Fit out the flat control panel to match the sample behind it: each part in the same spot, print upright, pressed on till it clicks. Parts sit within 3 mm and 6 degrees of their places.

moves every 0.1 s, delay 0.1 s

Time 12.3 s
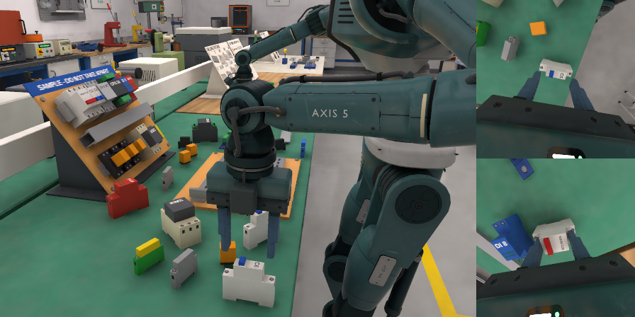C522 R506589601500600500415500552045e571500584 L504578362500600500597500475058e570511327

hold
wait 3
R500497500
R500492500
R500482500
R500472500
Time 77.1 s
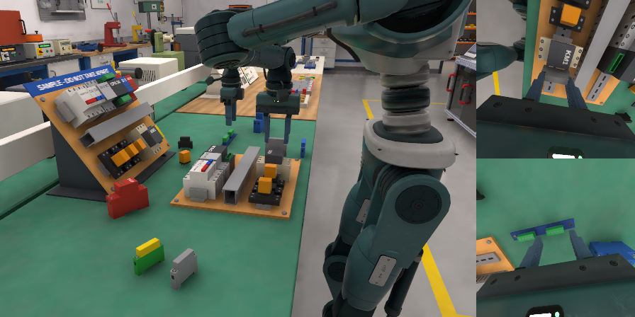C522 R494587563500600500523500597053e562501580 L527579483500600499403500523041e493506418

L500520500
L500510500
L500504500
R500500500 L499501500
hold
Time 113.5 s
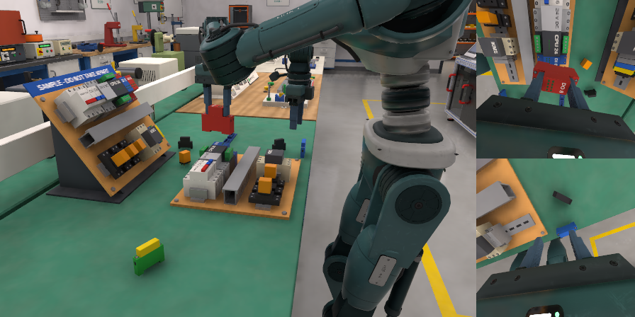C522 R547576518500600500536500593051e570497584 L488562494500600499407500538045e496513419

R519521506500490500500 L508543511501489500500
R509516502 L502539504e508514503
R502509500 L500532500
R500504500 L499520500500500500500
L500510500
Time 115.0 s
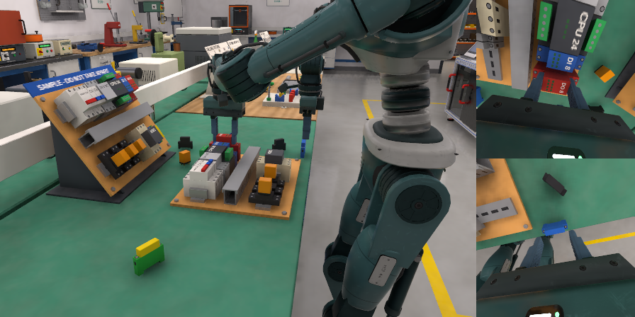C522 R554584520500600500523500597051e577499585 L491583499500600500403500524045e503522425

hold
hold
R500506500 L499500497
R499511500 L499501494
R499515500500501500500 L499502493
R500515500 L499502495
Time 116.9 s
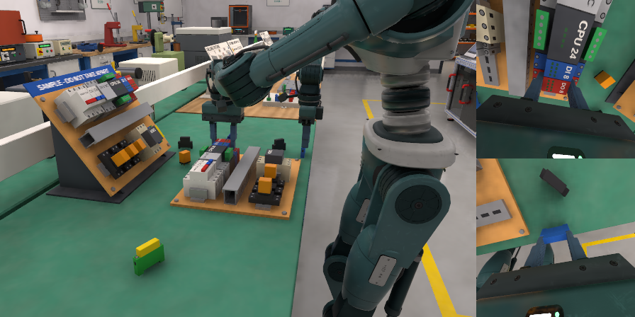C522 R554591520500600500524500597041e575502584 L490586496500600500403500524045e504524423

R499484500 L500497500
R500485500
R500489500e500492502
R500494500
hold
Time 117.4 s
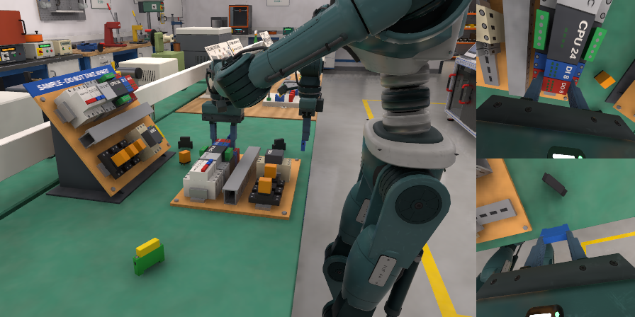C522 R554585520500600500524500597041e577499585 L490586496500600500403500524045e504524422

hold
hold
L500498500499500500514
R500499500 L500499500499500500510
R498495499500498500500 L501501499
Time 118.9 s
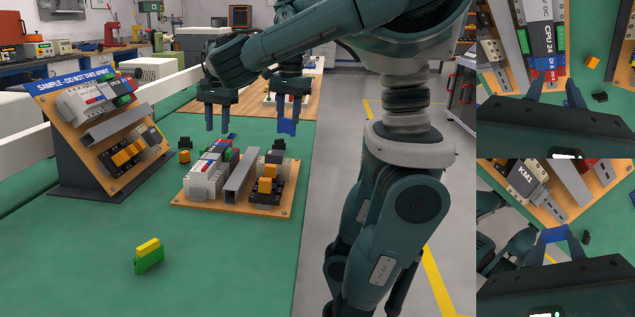C522 R535567496500600500421500562041e542492571 L485574497497600496419500558042e500516425

R483535477499468500500 L479500502498540503500e496487505
R488536486499479500500 L479500503498541503500e496487504
R494531493500489500500 L478500504498541504500e497489503
R498520498 L478500504499540504500e497492500
R500510500 L478500504500540504500e496493498
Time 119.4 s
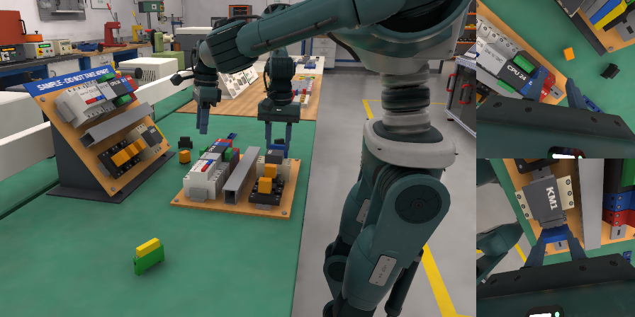C522 R529584488500600500403500523041e531499558 L473574499488599497480500598042e498509428

R500504500 L479501504500540504500
L480503505501539504500
L482510505501534504500
L486518504501528503500
L492523503501518502500
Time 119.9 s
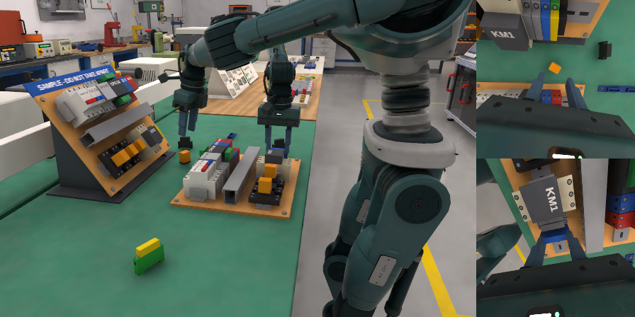C522 R529586488500600500403500524041e531501557 L463577501483598509545500589042e497508426

L496524501501509501500
L498518500
L499511500
hold
hold
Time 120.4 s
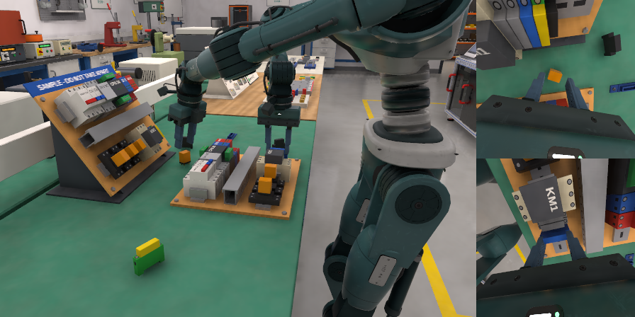C522 R529586488500600500403500524041e531501557 L461586501483598512556500583042e499512428

hold
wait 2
R499501498 L500501500500504500500
R499501496499499500500 L500503499500507500500
R499502495 L500508499500508500500
R499503495 L500513499500507500500
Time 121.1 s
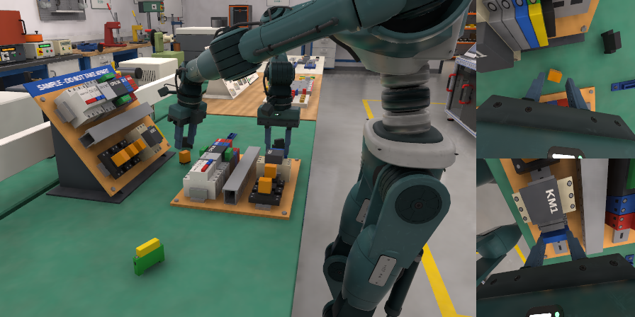C522 R528586487500600500403500523041e531501557 L461586501483598512560500580042e500513428

R499503497 L500517500500505500500
R499503499 L500517500
R500505500 L501513501
R500508500 L500509500500500500477
R500509499
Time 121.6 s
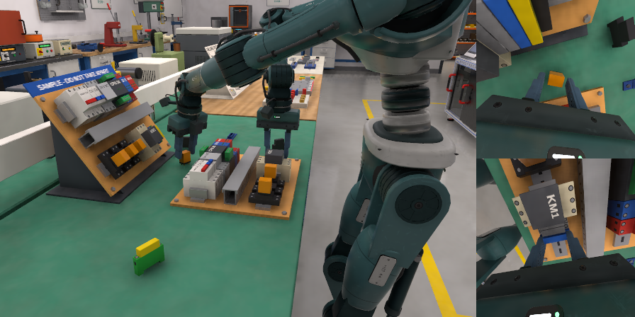C522 R528587486500600499403500523041e531503556 L461594501484598514566500575042e502516430

R500511499e499504497
R500511500e499504497
R500510500
hold
hold
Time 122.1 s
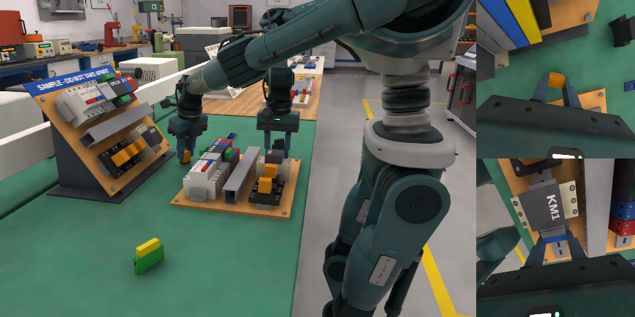C522 R528589486500600499403500523041e530503555 L461595501484598514566500575027e503517430

hold
hold
L498501500
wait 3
R500506500 L499495500e496494498
R500502500 L500488500
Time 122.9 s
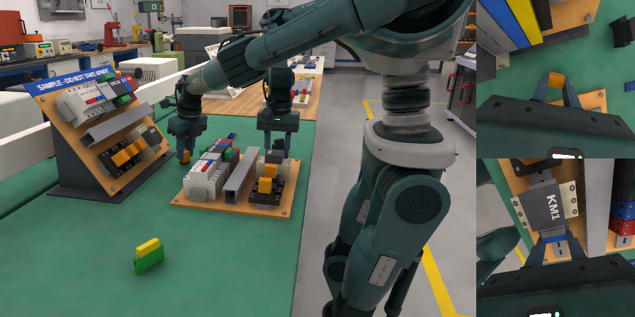C522 R528589486500600499403500523041e530503555 L461595501484598514566500575027e503517431

R500500500 L500477500
R500499500 L500470500
L500470500
L500478499
L500488500
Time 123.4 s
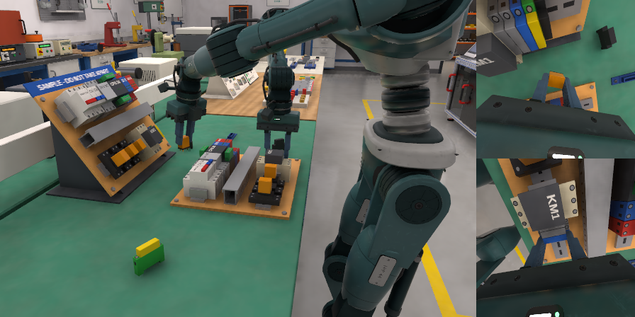C522 R528589486500600499403500523041e530503555 L461582501484598514566500575027e498511426

L500496500
hold
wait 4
L501501500
hold
hold
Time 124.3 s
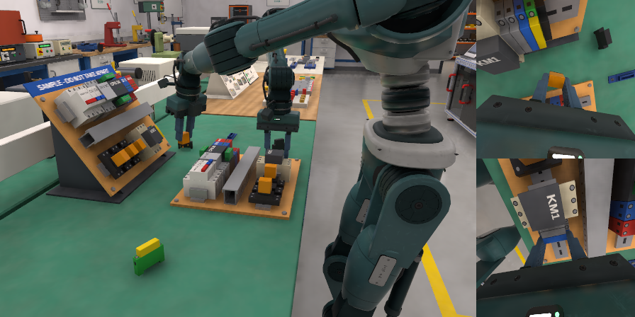C522 R528589486500600499403500523041e530503555 L461580501484598514566500575027e497510425

hold
R500499500500500500514
R500500500500500500510
hold
R500500500 L501499500
R500496500 L503495498500501500500
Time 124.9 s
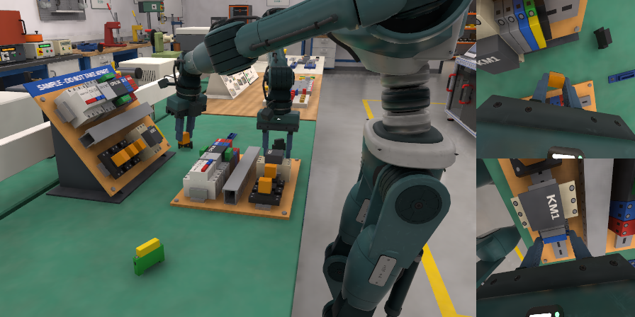C522 R528589486500600499403500523051e530503555 L461580501484598514566500575027e497510425

R500489500 L506489494500503500500
R501477503500499500500 L516479484500509500500
R501468508500496500490 L528471474500515500500e484486456
R502470519500490500500 L539474463499521500500e486486447
R504478533501484500500 L546483457499525499500e492492444
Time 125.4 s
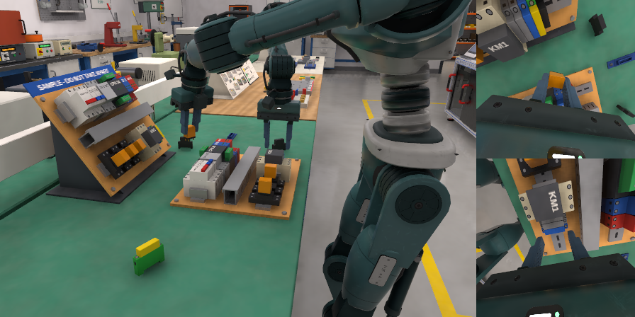C522 R528580487500600499402500520042e531497558 L468572495485598516575500566027e493506414

R506489547501478500500 L549493454499526499500e497495446
R507497556500473500500 L550499453499527499500
R508501559500471500500e557488541 L550501453499527499500
R508503558501472500500e563499536 L551502453499527499500
R507511551501475500500e556505526 L550505453499527499500
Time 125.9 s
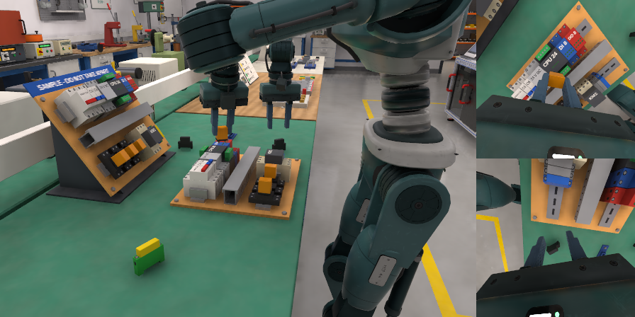C522 R531574512500600499402499479041e551486577 L492567471494598521597501525027e491503385

R505519542501479499500e543513515 L549509455499527499500
R503524527501486499500 L542517461500523499500
R502525515501493500500 L534526468500519499500
R500518505 L522530479499512499500
R499510501 L511529489499506499500
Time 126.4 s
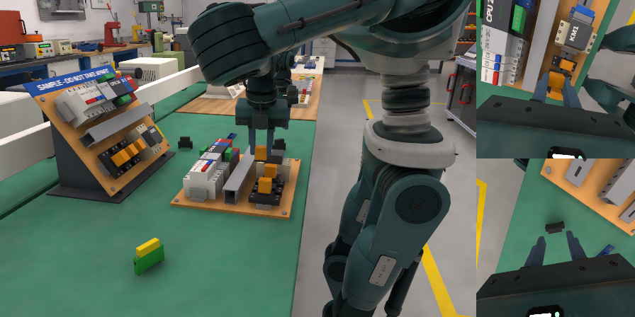C522 R533583531500600500413500450041e570490585 L515574450503598521598501482027e498505366

R500504500500500500500 L504521496
L501511499
R500500500
hold
hold
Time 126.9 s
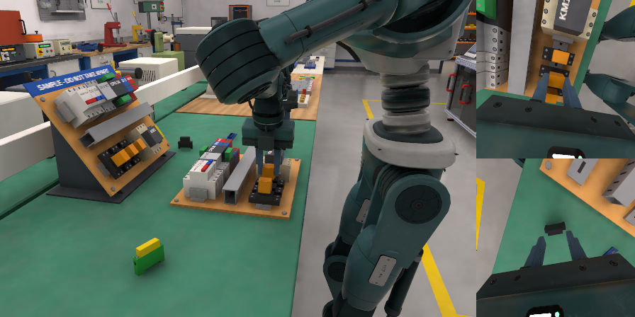C522 R533586531500600500414500450041e569492585 L519583447505598520597500477027e500509365

hold
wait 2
R500506500500501500500 L499502500501501501500
R500512500500502500500 L499503500
R500516500500502500500 L499504500
R500517500 L500504500
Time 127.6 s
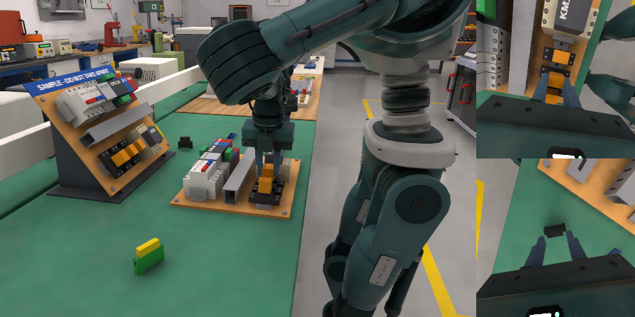C522 R533589531500600500413500451041e568493584 L518584447504598521597501476027e501509364

R500514500 L500507500
R500509500500500500481 L500510500
R500504500 L499510500
L499511501
L499510501
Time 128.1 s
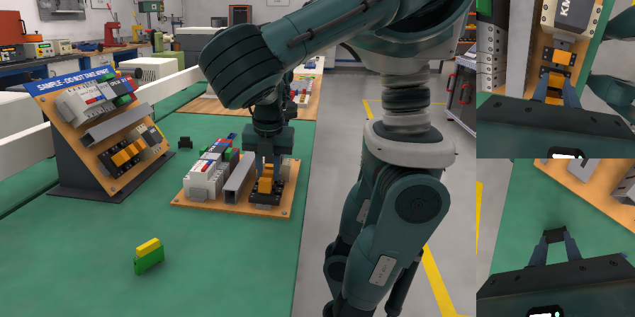C522 R533594531500600500413500452031e566495583 L518587447504598521597501476027e501510365

hold
L499509500
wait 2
R500498501 L499505500
R500490501 L499502500
R499478500 L499501500
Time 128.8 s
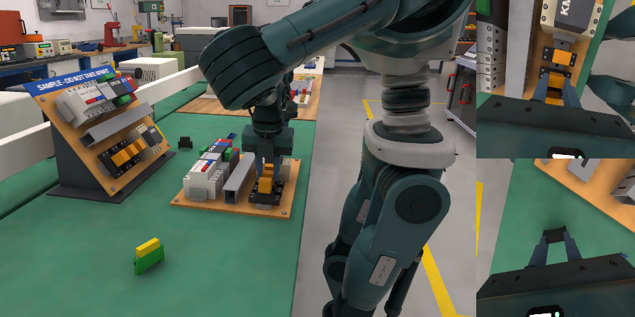C522 R533593531500600500412500452031e567495583 L518587447505598521597500476027e501511365

R500469499 L499500500
R500470500
R500477500 L499499500
R500488500
hold
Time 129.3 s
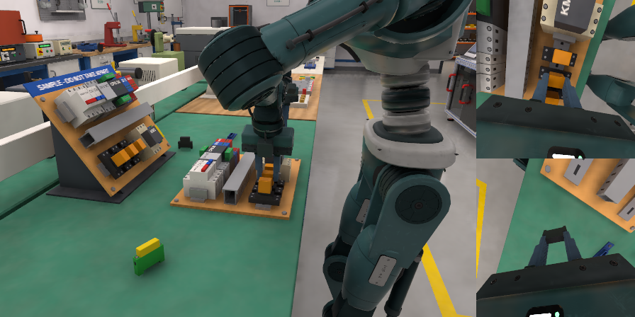C522 R533580531500600500412500452031e572490585 L518587447505598521597500476027e501511365

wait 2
R500500500
R499499500 L499500500500500500514
R497496498500502500500 L499500500500500500510
R492490495500504500500e491494498 L500501500
R481481487500509500500
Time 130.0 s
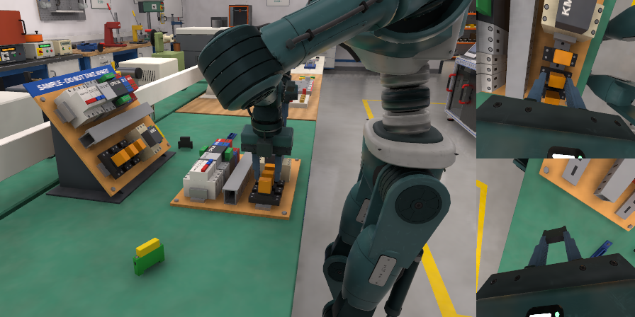C522 R532578530500600500412500453031e572489585 L518587447505598521597500476037e501511365

R469474479500516500500 L501500500
R457478472500522500500 L500496500
R449489467500526500500 L500490499
R446502464500528500500 L498479497499499500500
R447513464500527501500 L495471494499497500514e497481493
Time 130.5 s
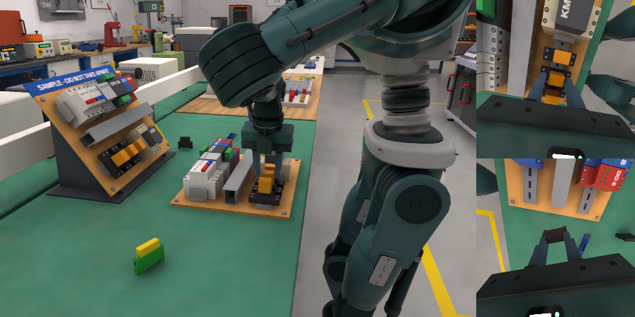C522 R512569517501600500401501488031e553487578 L518584446505598521597500476037e501510364

R453525469500524501500 L486473485499492500500
R462534475500520501500 L476482475498487500500
R476536484500513501500 L467492465496482500500
R488531493500506501500e490516484 L461498459496479500500
R496521499500502501500 L458500456496478500500
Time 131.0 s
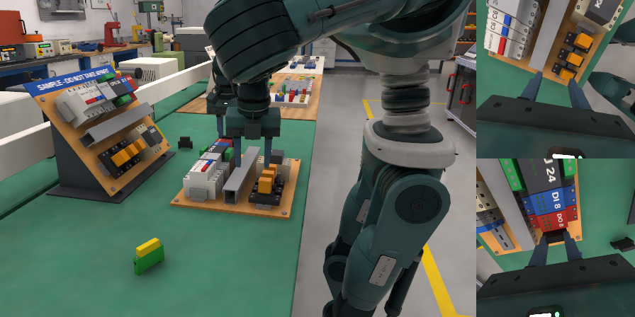C522 R493584503501600500403501523031e533497560 L506574434500599517600500499051e504501354

R499511501 L458500454496477500500
R500505501 L458500454495477499500
L458500455495477498500
L458500455496477498500
L458500455496477499500e507493493
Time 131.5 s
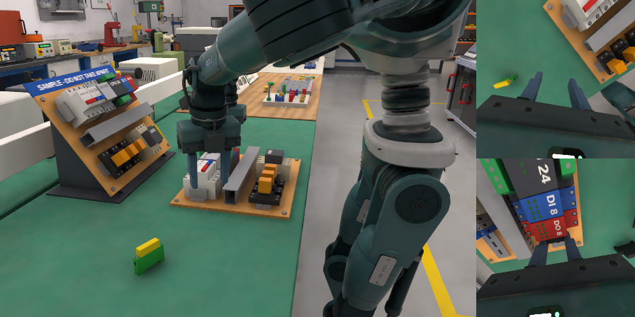C522 R492588503500600500403500524031e532500558 L484574410497600508592500540051e514495341

L459501455496477498500e503493496
L460502456497478498500
L465508462497481498500
R500500500 L472515470497484498500
L482521481498490499500
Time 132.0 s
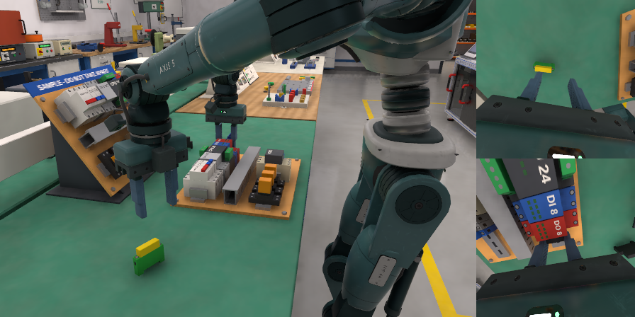C522 R492588503500600501403500523031e532500558 L463576387499600501570500572051e516493339

L490522490499495500500
L497517496
L499510500
L500504501500500500500
hold
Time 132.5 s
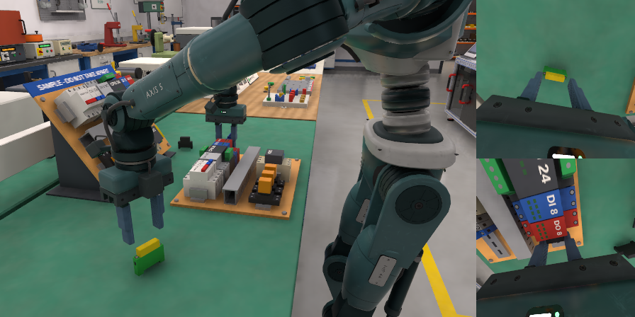C522 R492588503500600501403500523031e532500558 L460585383500600500564500576051e513496342

L500500500
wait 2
R500501497 L501505499
R499501495 L501510499
R498502495 L500515499
R498502496 L500515499
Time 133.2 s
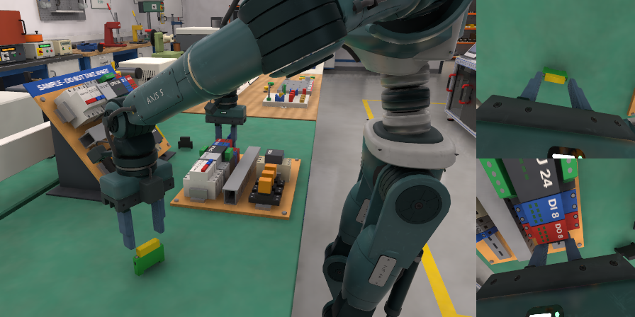C522 R492589502500600501403500524031e531501558 L460587383500600500564500576051e513497343

R500503497 L500512500
R500503499 L500508501500500500481
R500506499
R499509499
R499510500
